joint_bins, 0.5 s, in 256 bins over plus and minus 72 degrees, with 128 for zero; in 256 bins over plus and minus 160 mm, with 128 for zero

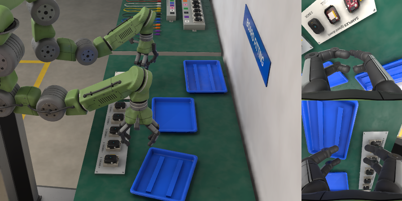R joints -3 -11 83 44 111 158 -71, 510 -176 932, -1 -1 -100, -100 -9 1, 60, tips 18 -38 139, 18 38 139, -18 38 139, -18 -38 139. L joints 29 -5 64 58 108 161 -35, 464 413 900, 0 0 -100, 41 91 0, 0, tips 0 0 147, 18 -11 108, -18 -11 108, -18 12 108. Torso joints 679. Base. Camera 687 -1335 1883, -10 83 -55, 99 11 0

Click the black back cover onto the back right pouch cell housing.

128 135 126 123 128 129 127 121 128 128 128 128 128 128 128 128 128 128 128 128 128 128 128 128 128 128 128 0 128 128 128 128 128 128 128 128 128 128 128 128 128 128 128 128
